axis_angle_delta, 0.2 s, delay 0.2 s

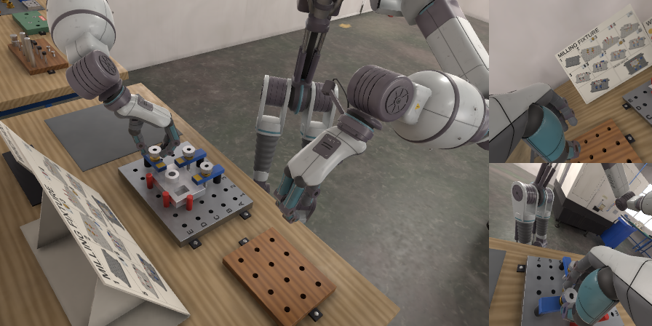R 405 -427 108, 0 1 -100, -19 98 2, 25, tips 22 36 153, 34 80 154, 9 81 154. L 666 -85 227, 0 0 -100, -71 71 0, 28, tips 22 -34 153, 34 -82 155, 9 -82 154. Camera 1188 -231 755, -76 4 -64, -4 99 12

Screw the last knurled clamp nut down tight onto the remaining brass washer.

right position: -0.1 0.0 -0.2; rotation: 0.01 -0.01 -1.00 30.2; gripper: 0.9; thumb: 0.2 1.6 -0.4; index: -0.2 -0.8 -0.2; middle: 0.0 -0.8 -0.3
left position: 0.0 0.0 0.0; gripper: 2.8; thumb: 0.0 0.0 0.0; index: 0.0 0.0 0.0; middle: 0.0 0.0 0.0
